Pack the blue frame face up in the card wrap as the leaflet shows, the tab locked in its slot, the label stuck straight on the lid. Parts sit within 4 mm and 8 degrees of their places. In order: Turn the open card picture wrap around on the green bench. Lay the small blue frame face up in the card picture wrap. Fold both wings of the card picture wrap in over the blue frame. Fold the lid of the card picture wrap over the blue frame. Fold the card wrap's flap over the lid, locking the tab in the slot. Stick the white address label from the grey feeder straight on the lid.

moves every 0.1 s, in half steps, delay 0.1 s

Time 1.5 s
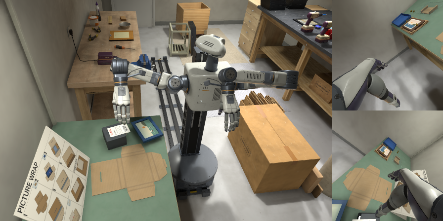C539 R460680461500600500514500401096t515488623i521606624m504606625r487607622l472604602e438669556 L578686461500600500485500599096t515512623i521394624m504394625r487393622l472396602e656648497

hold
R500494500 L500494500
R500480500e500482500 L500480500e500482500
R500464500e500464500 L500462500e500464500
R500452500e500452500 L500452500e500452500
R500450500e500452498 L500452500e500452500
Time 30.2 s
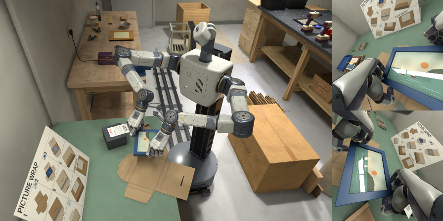C539 R470733479500600501446501416030t516516607i516578607m506544575r490540566l479539560e441662568 L496733443501600500568499574031t516485607i516420608m506457574r490460566l479461560e593672439

R531502424498528500500 L486504423500528502500e514506498
R529512424500528500500 L486512425500528502500i502514496e504512499
R528528428500526500500 L485532429500528502500
R525546435498522502500i500497500 L485552441500524502500
R521558445498518502500 L487562455500520502500
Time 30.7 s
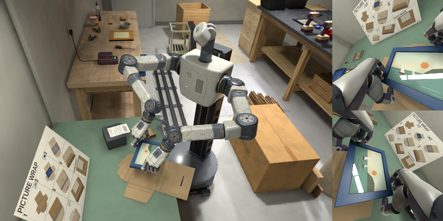C539 R476736462500600501428501431030t516516607i516578607m506544575r490540566l479539560e452664548 L494736421501600500583499556031t516485607i516420608m506457574r490460566l479461560e596675439

R515558456498514500500 L489560470500516502500i503515495
R511542469498510500500 L490544484
R507518483e517510481 L492522501500506502500
hold
Rt506500497i500498499
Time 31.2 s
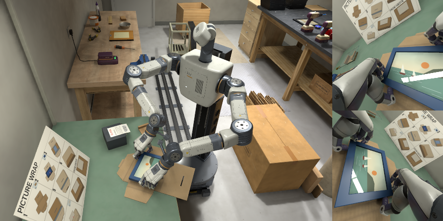C539 R479749453500600501421500438030t516516607i516578608m506544575r490540566l479539560e459673538 L493748411500600500588500547031t516485607i516422607m506457574r490460566l479461560e593683439

L496498513500502500500t503498497
R501496492500502500500 L494500513
Rt506500498 L494500513
hold
R503494492t505500498
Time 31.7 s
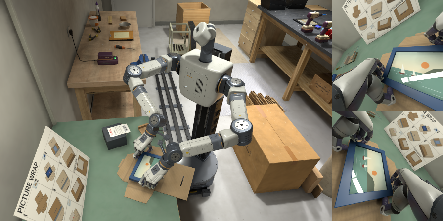C539 R479749454500600500421500438031t516516607i516578607m506544575r490540566l479539560e459673537 L493748411500600500588500547030t516484607i516422607m506457574r490460566l479461560e593683439

L494500513
R506502491 L494508509500504500500t503498498
R506512491498504500500i500499500 L495516507
R505516493 L495520507
R503514496t505500498 L497518508
R500510498 L497512508
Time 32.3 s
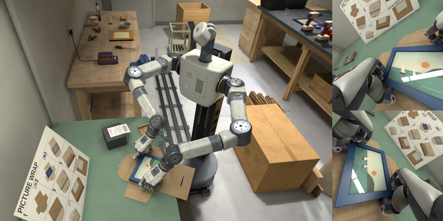C539 R479751453500600500420500439031t516516607i516578608m506544575r490540566l479539560e459674537 L492751411501600500589499546030t516484607i516422607m506457574r490460566l479461560e593684439

R500506498 L497508506i502513496
R500502498t504500498 L497504504
R498502502 L499502504t502499498i502510497
R497500504 L500500502i502509497
R497500504 L500500500500502500500
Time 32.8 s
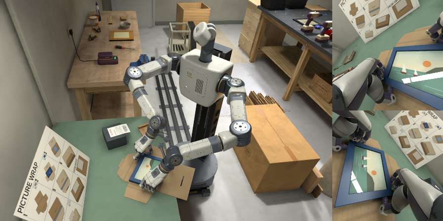C539 R479753454500600500420500439030t517516607i516578608m506544575r490540566l479539560e459676537 L493753410500600500589500546027t517483607i517426606m506457574r490460566l479461560e593685439

Rt501499499 Li501506498e498496500
R498498500 Lt500501499i500503499
Rt500498499 Li500502500
Rt500498499 Li501500500
Rt499498499 Lt499502499i500499500
R500498502i500501500 L500498498i500498500
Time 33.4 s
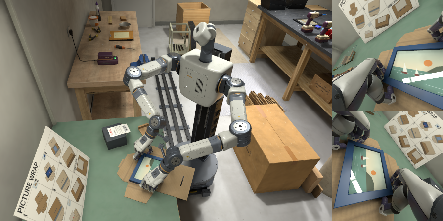C539 R479753454500600500420500440030t518516607i516577607m506544575r490540566l479539560e459675537 L493753410501600500589500545025t517483606i517428606m506457574r490460566l479461560e593685439

R496494510 L504494490t499503499i499497501
R493484517t499499499 L507482485t499502500i499496501
R491464521t499500500e487468518 L509462479i499496501
R497456520500494500500e484462524 L507456479t500501500
R511462518500480500500 L501468482502496500500
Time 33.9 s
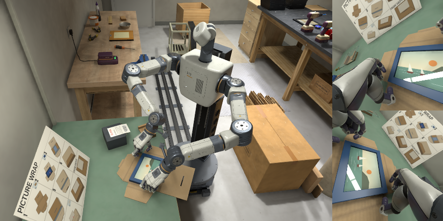C539 R477748458500600499420499440031t516516607i516578607m506544575r490540566l479539560e457672540 L494747407500600500589500545029t516484607i516423607m506457574r490460566l479461560e594684439

R522476516500470500500 L492482485502492498500i500499500
R524484512498464500500 L488488484500490498500
R525488510498464502500 L488490484500492498500
R526488512498464502500 L490490484500492498500
R528488513498464502500 L490490484502492498500
